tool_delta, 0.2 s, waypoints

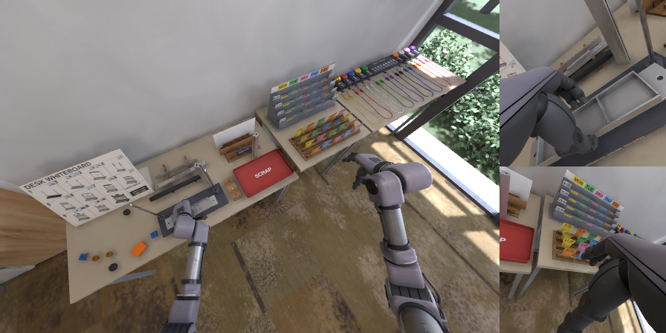R 400 599 277, 0 100 0, 0 0 100, 96, tips 15 -12 123, 26 105 124, 5 106 125, -16 106 122, -40 102 103. L -297 859 185, -3 100 5, 50 5 -86, 48, tips 13 -16 124, 23 -79 125, 5 -79 126, -12 -43 56, -28 -40 51. Base. Head 0 63. Camera 950, 0 89 45, 100 0 0

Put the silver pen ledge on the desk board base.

R500500500t500500500 L499501527501500500486t503470493i499514498m500515497r500500500l500500500 B500500500 E498501
